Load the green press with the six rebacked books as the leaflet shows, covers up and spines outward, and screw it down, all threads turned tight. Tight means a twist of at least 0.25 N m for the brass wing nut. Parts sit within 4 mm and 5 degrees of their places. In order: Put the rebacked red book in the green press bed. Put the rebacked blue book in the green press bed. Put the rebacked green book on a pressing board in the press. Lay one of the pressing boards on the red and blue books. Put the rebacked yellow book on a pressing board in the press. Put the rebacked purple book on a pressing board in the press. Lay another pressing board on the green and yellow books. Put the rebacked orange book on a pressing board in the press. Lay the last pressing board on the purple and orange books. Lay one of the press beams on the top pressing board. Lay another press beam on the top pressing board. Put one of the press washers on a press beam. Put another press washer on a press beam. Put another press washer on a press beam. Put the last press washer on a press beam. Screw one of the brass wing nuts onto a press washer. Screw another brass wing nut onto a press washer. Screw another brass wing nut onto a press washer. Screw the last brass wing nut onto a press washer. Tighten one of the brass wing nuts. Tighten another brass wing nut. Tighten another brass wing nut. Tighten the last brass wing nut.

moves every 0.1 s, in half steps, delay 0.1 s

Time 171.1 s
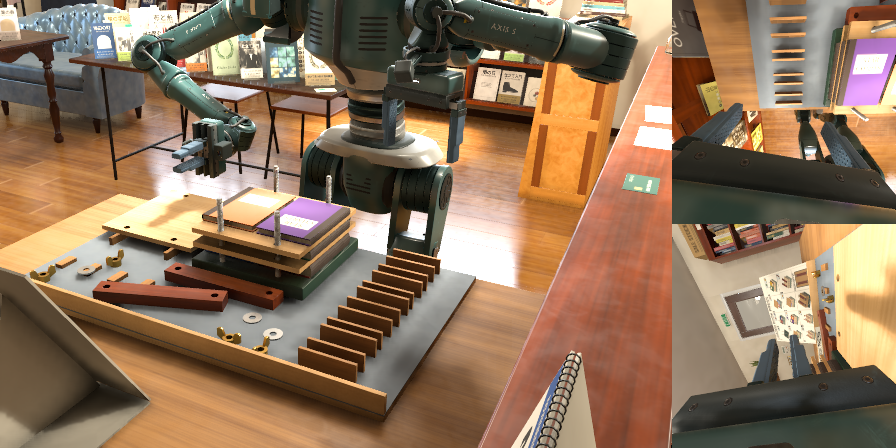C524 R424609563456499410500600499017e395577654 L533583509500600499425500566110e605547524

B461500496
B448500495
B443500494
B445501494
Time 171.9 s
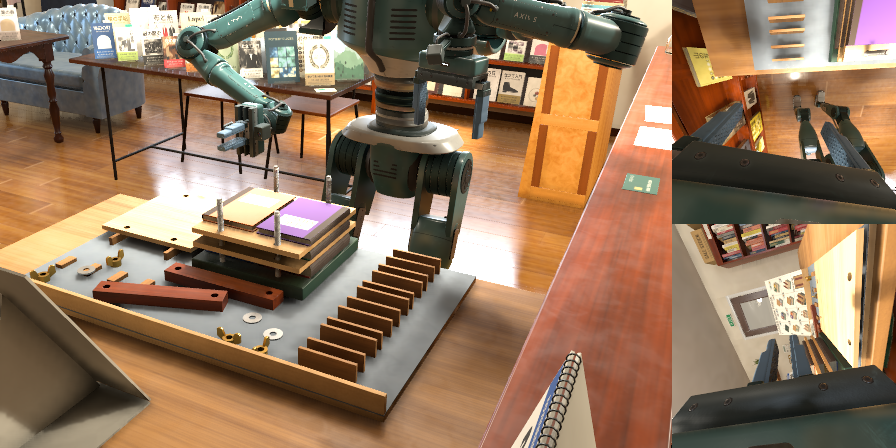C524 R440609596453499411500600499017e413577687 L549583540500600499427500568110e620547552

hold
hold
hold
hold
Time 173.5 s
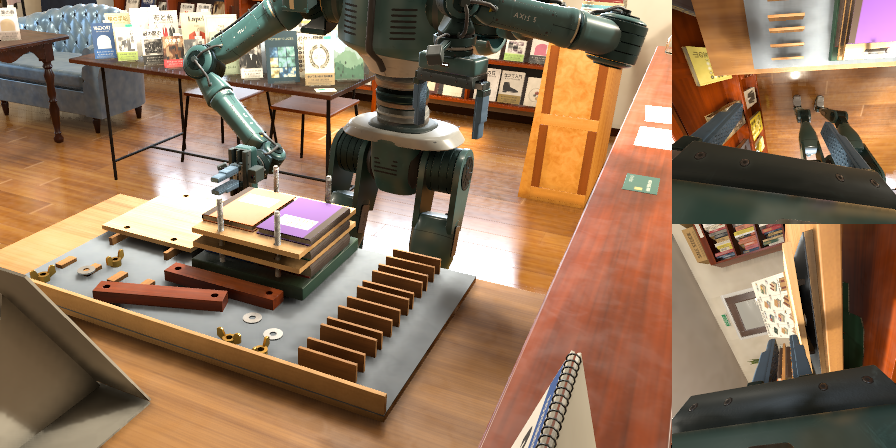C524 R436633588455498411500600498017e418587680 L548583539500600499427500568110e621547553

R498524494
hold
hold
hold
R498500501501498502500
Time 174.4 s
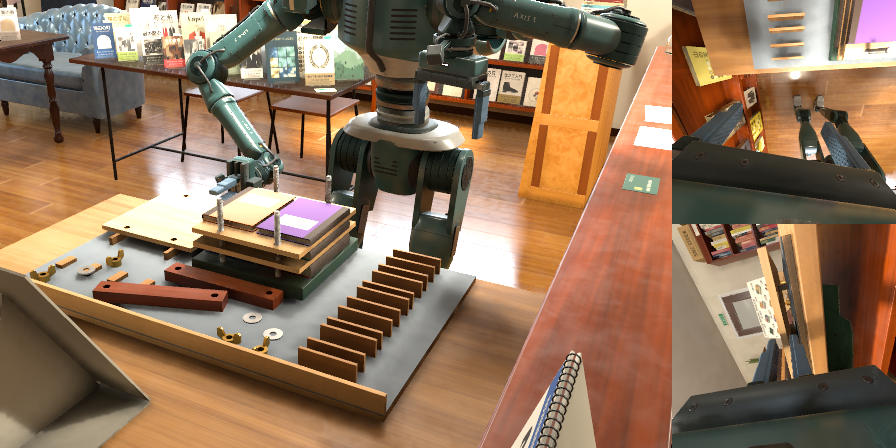C524 R435637587455499411500600499017e420590678 L548583539500600499427500568110e621547553

hold
hold
hold
R499500498
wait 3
R494500489
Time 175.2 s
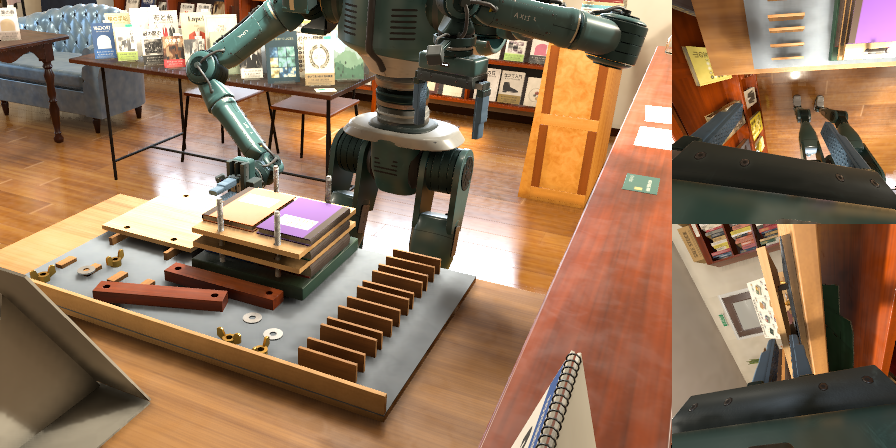C524 R435637587455499411500600499017e420590678 L548583539500600499427500568110e621547553

R488502479
R483500472
R485500474
R492500483
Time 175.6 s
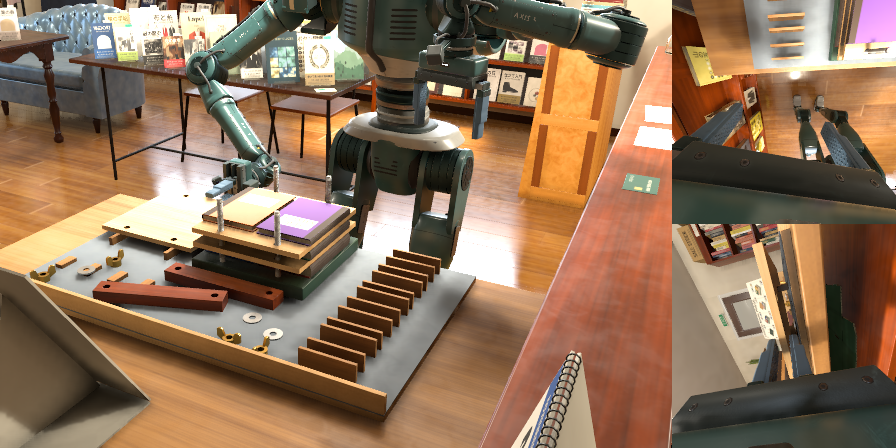C524 R433637583455499411500600499017e421590676 L548583539500600499427500568110e621547553

hold
hold
R500500500500498500483
hold
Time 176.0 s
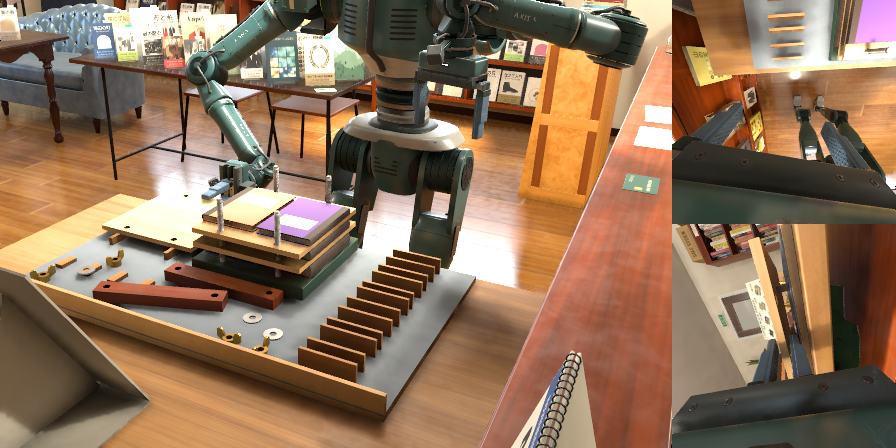C524 R432637581455499411500600499017e421590675 L548583539500600499427500568110e621547553

R498500501500500500500
R500500500
hold
hold
R500480500
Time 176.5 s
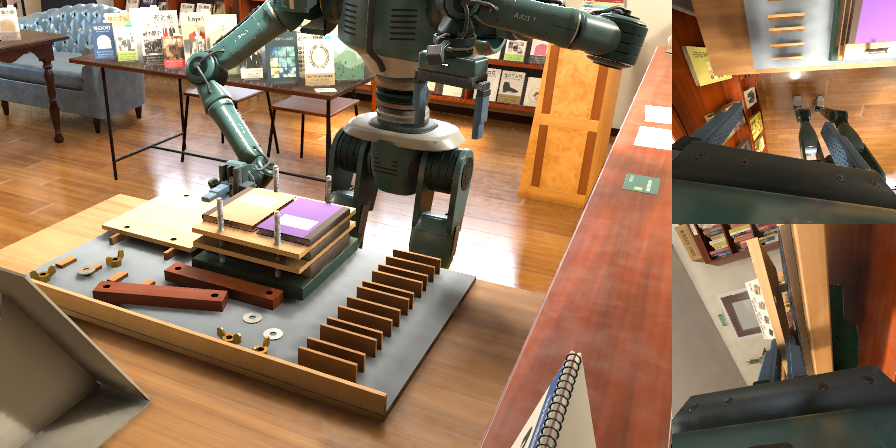C524 R432638581456499410500600499009e421590675 L548583539500600499427500568110e621547553

R500460500
R499438496e481470508
R501424494e478466507
R503400490e474458512
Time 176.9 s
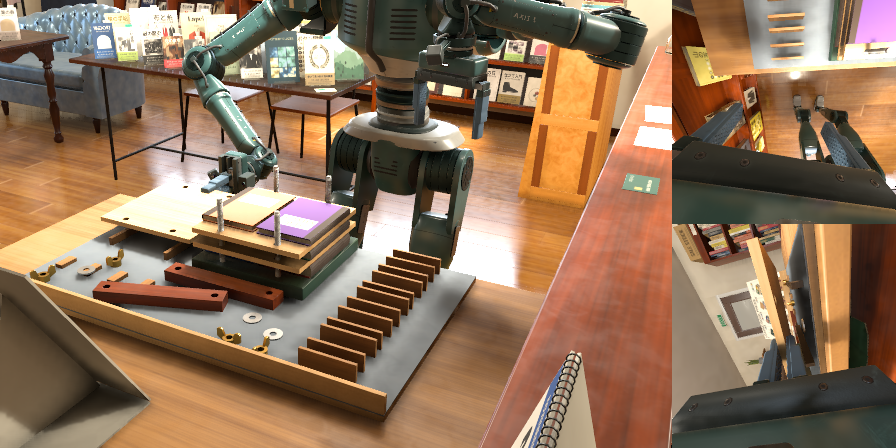C524 R432631581455501410501600500009e418586677 L548583539500600499427500568110e621547553

R505384486e476456511
R517378476e482464499
R535390467e490480477
R564422452e510512441
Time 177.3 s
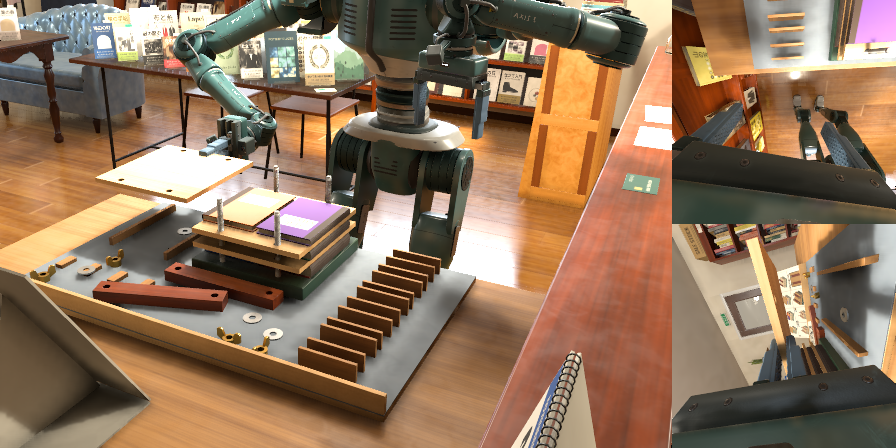C524 R434609578455501410501600500009e413577678 L548583539500600499427500568110e621547553

R590460440e530536408
R605486433e549552393
R607494432e562552394
R607498432e571546399
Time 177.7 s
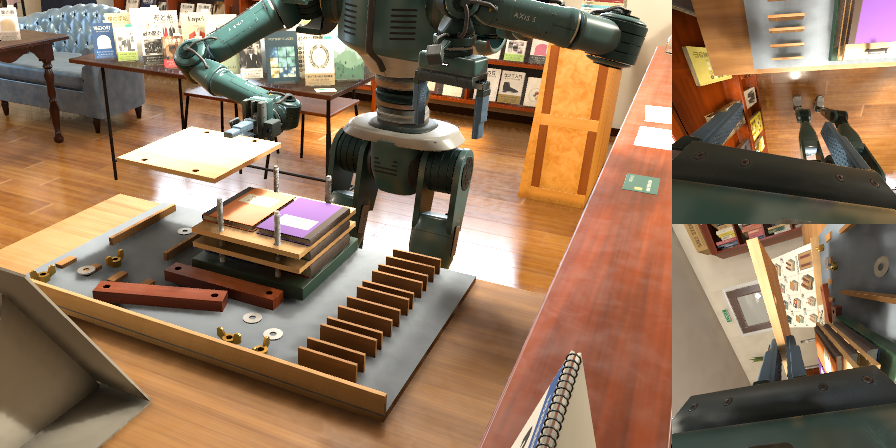C524 R451598567455500411500600500009e418583662 L548583539500600499427500568110e621547553

R607500432e579538403
R605504436e585532414
R597510442e583526428
R572520459e566520451
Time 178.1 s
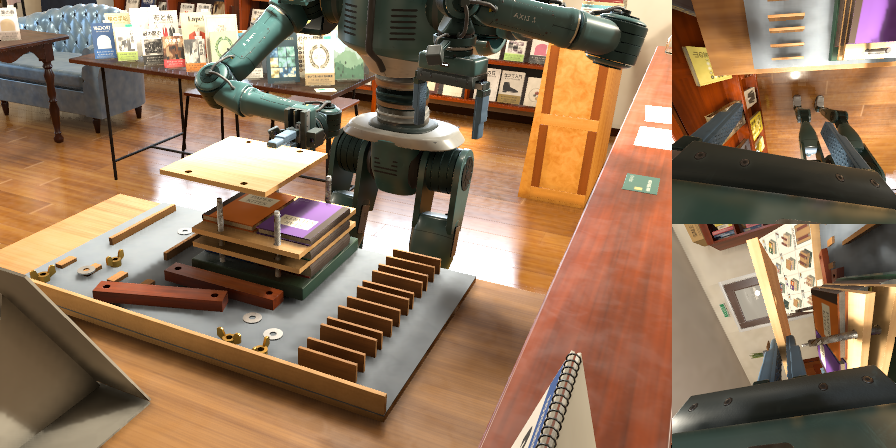C524 R473598552455500411500600500009e435592642 L548583539500600499427500568110e621547553

R543526477
R518520491
hold
hold
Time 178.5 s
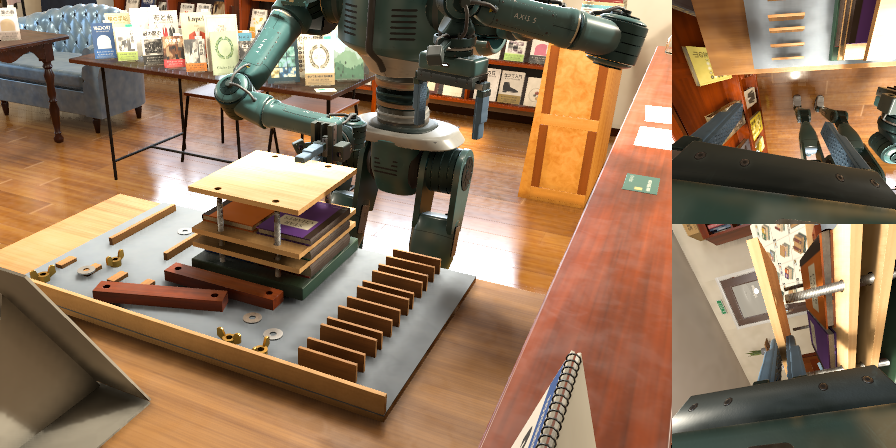C524 R484603546456500410500600500009e445595635 L548583539500600499427500568110e621547553

hold
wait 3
R500504500497500502500
R500510500
R500514500496500501500
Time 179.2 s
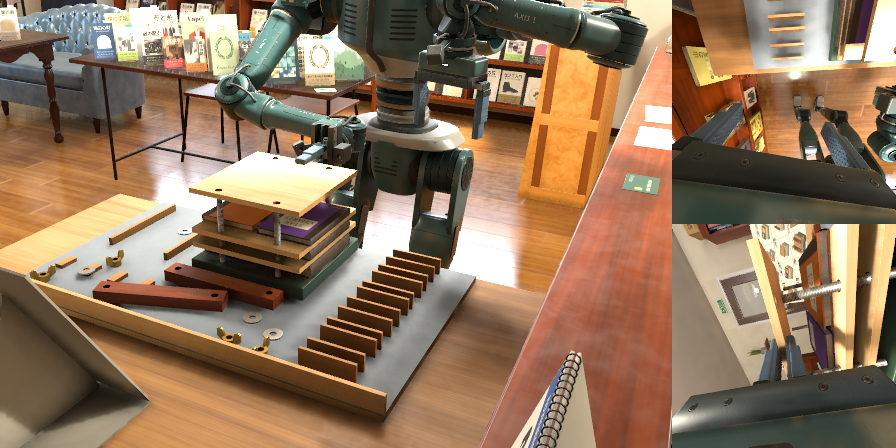C524 R484604546456499410500600499009e445595635 L548583539500600499427500568110e621547553

R500514500
R500516500
R500518500
R500532500
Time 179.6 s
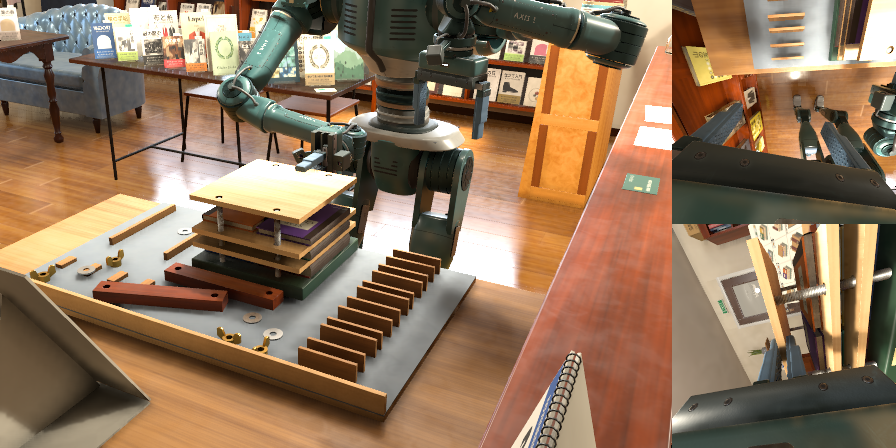C524 R484607546456498410500600498009e446596636 L548583539500600499427500568110e621547553

R500544500
R501540502
R500528503501500502510
R498514501501500502505
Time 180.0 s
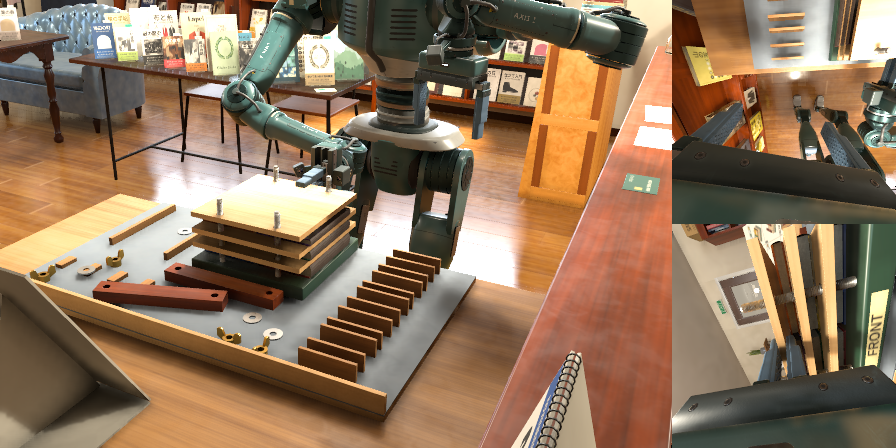C524 R484615546456498410500600498009e448599637 L548583539500600499427500568110e621547553

hold
R500502500
hold
hold
hold
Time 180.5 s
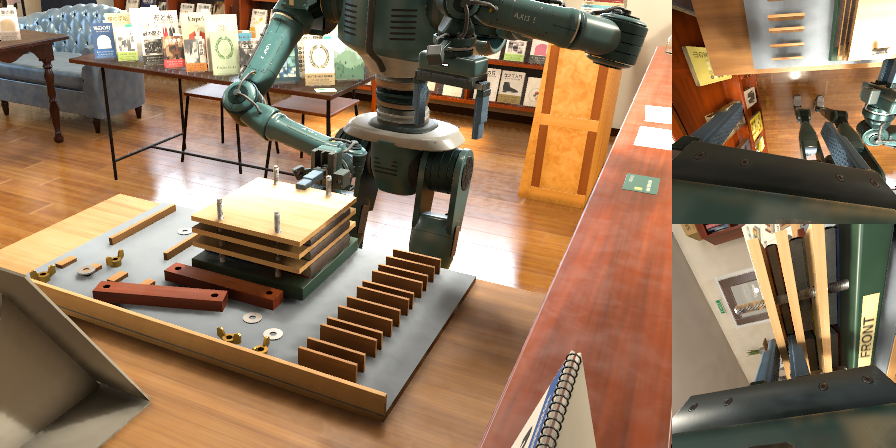C524 R484616546456498410499600499014e448599637 L548583539500600499427500568110e621547553

R509500518e500500503
R518498539e499504508
R518484549
R507464545
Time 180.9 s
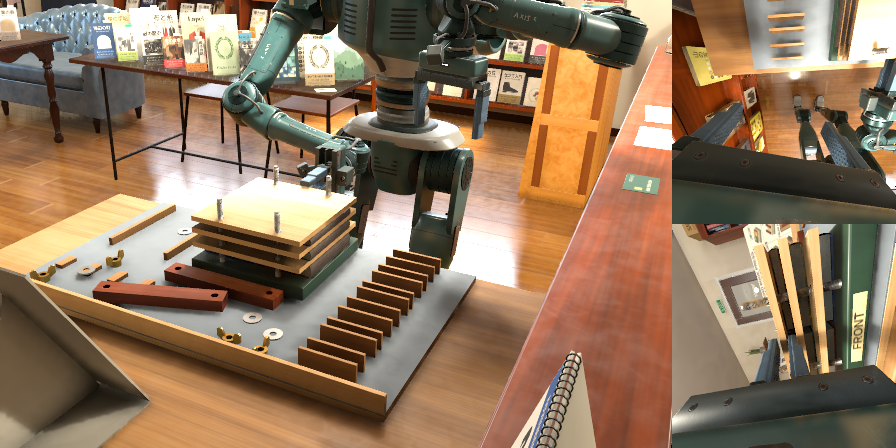C524 R486616551456498410499600499014e448600638 L548583539500600499427500568110e621546553

R487428533500502497500
R467400523503504495540e452468504
R450400527510506487540e447464506
R438422538518512478540e450470517
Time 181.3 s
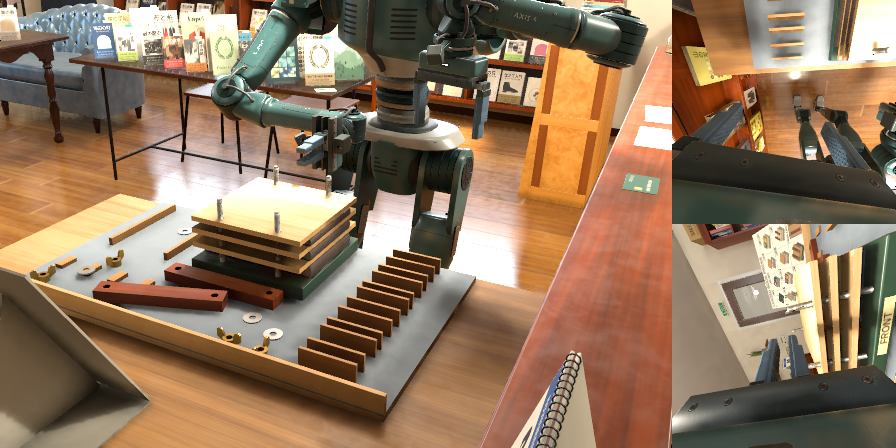C524 R483600558455502411502600501019e442597640 L548583539500600499427500568110e621546553

R431454551528516468540
R430476557533520461540
R431490561535522460540
R431494561535522460540
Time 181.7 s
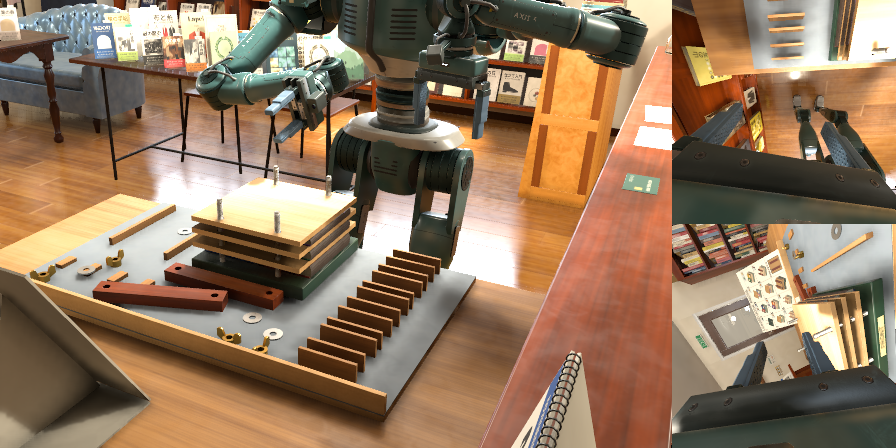C524 R469591569449532420527594520055e432593646 L548583539500600499427500568110e621547553

R432494563536522459540
R432492563536522459540e471482528
R437494562535522460533e446444525
R440492560533522461500e429418530
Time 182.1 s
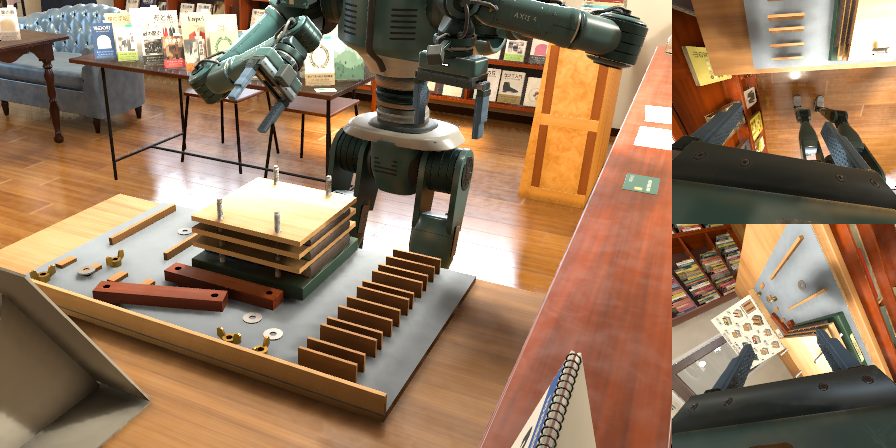C524 R455589583453565440556574536091e427591653 L548583539500600499427500568110e621547553

R438490561533522461500e436422542
R438488564535522460500e449434555
R440488567536520459500e453430567
R440486567538520458500e459422570
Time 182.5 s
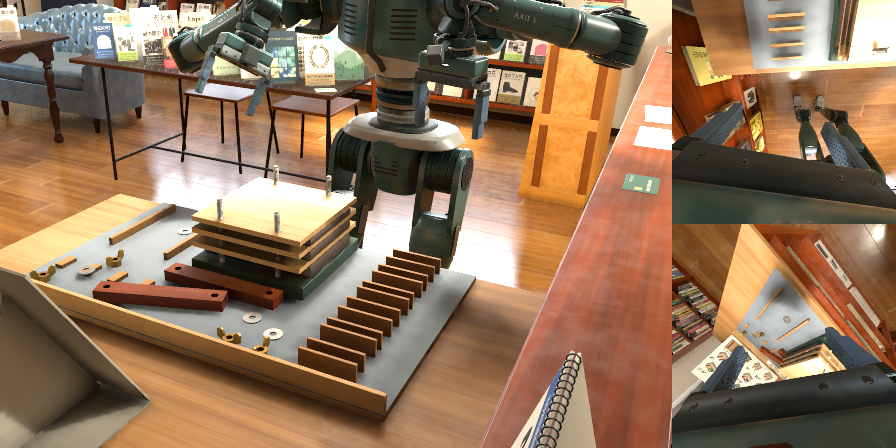C524 R442587596468588465579546541110e414576662 L548583539500600499427500568110e621547553

R442486566536522459500e467426571
R445484563535520460500e478434563
R458486550527516466500e487450551
R470488536520512477500e493464531
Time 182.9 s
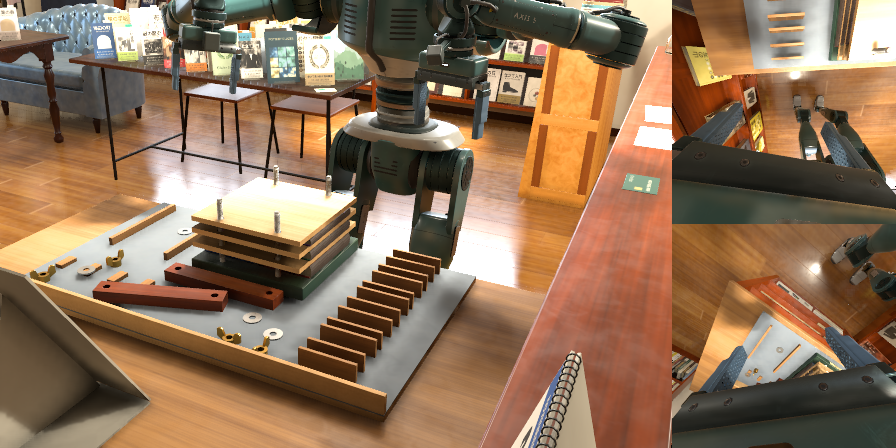C524 R430584609492599491593510535110e407560676 L548583539500600499427500568110e621547553

R485494519511506489500e497480515
hold
hold
R500500500500500500500
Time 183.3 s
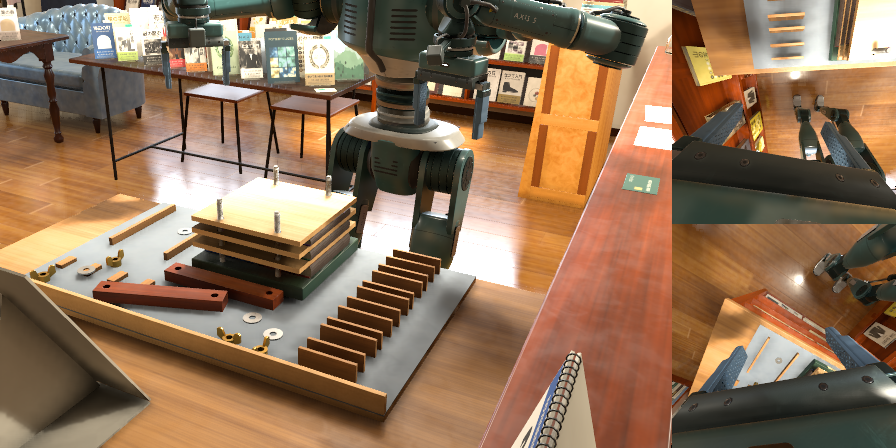C524 R427583612500600498595500532110e406555681 L548583539500600499427500568110e621547553

hold
B502500505
B507500516
B513501530
B519501544
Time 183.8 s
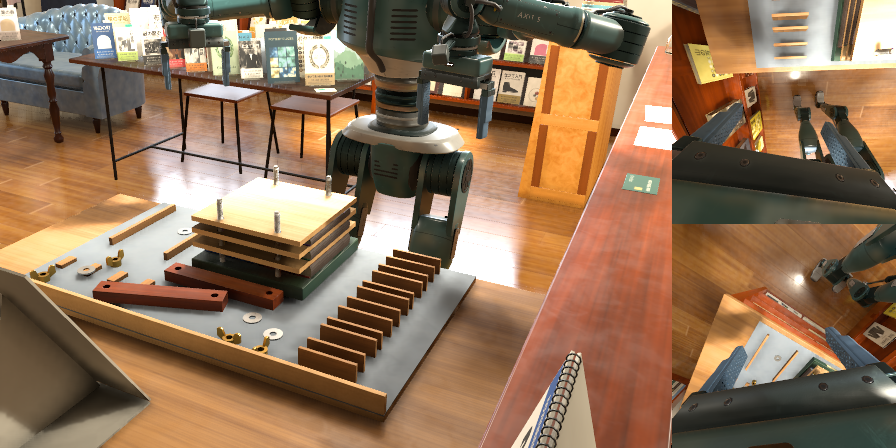C524 R428583608500600498594500535110e405555677 L551583538500600499425500566110e622547553

B523501555
B526502564
B529503571
B532503576
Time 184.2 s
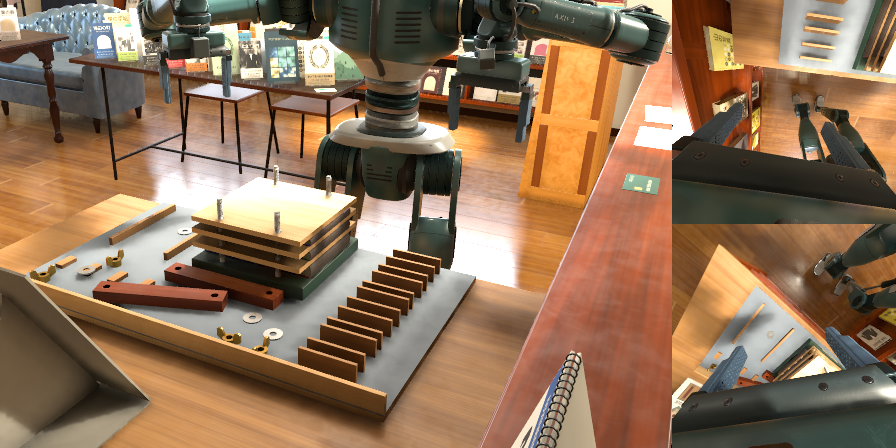C524 R434583581501600498587500550110e400555649 L567583533500600499415500552110e633547559

B533503578
B532503577
B530502574
B527502568
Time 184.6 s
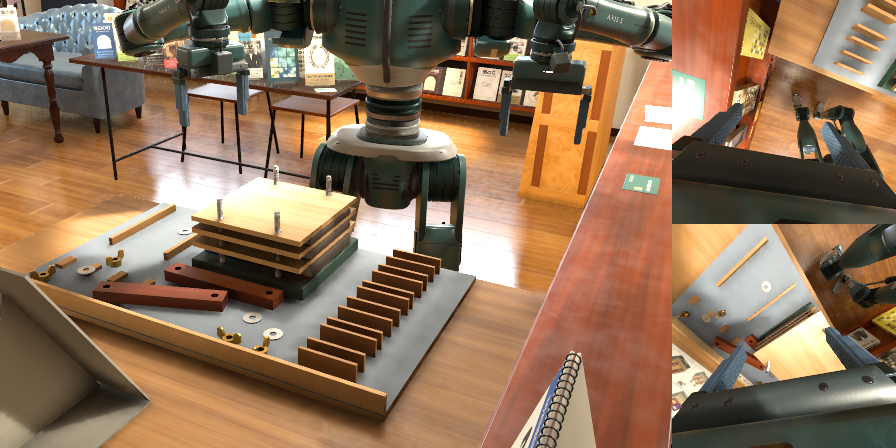C524 R449583547501600499573500568110e401555606 L589583530500600499405500532110e648547570

B524502560
B520502549
B515501537
B510500523
